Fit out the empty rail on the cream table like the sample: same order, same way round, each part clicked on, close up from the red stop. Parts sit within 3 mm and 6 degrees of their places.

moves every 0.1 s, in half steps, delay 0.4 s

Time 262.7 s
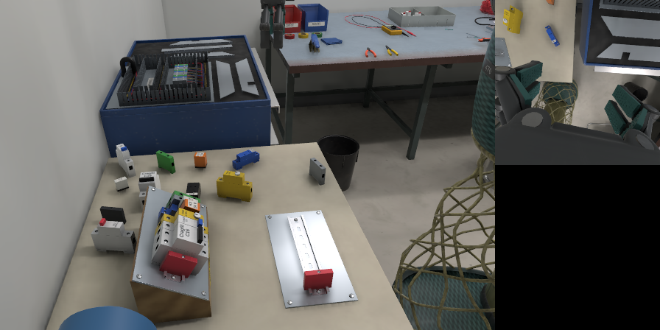C534 R515568490500600500511500599112e608435506

hold
B501500505
B505500517
B510500532
R495502495 B515501547
B518501559
B520501565
R501500496 B521501567
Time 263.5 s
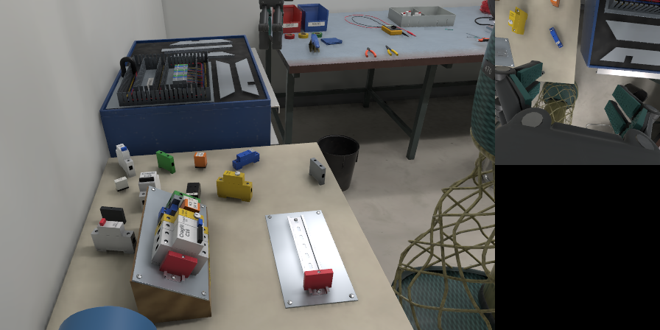C534 R512567482499600500506500600112e603435503

B521501567
B520501562
R500498500 B517501552
B512501538
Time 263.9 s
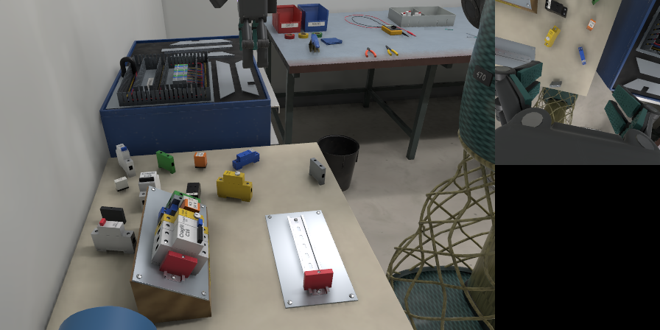C534 R501568453500600500490500599112e591435491

R503498505 B507500522
hold
R500498506
hold
